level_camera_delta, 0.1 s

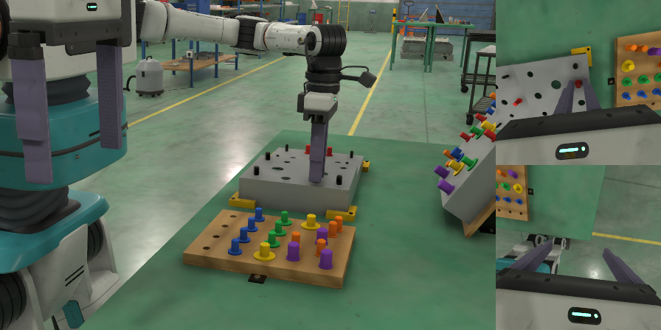R -176 168 586, 0 100 0, -27 0 -96, 128. L 147 338 1074, 0 100 0, -28 0 -96, 23. Base. Camera 413, 1 29 96, 100 -3 0

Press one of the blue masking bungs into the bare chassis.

R500500500 L500488499 B500500500
